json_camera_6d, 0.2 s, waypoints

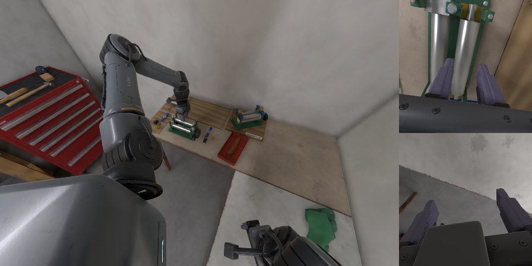R 154 335 387, 0 61 79, 15 78 -61, 94. L -103 -104 907, 0 61 80, 42 -72 55, 37. Base. Head 82 52. Camera 754, 0 -61 -79
{"right": {"position": [0.154, 0.335, 0.387], "rotation": [0.989, -0.115, 0.089, 0.145, 0.782, -0.606], "gripper": 0.094}, "left": {"position": [-0.103, -0.104, 0.907], "rotation": [-0.908, -0.331, 0.257, 0.419, -0.724, 0.549], "gripper": 0.037}, "base": [0.000, 0.000, 0.000], "head": [1.426, 0.912]}

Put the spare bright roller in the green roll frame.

{"right": {"position": [0.154, 0.335, 0.387], "rotation": [0.989, -0.115, 0.089, 0.145, 0.782, -0.606], "gripper": 0.094}, "left": {"position": [-0.115, -0.146, 0.902], "rotation": [-0.908, -0.332, 0.255, 0.418, -0.762, 0.494], "gripper": 0.037}, "base": [0.000, 0.000, 0.000], "head": [1.424, 0.912]}
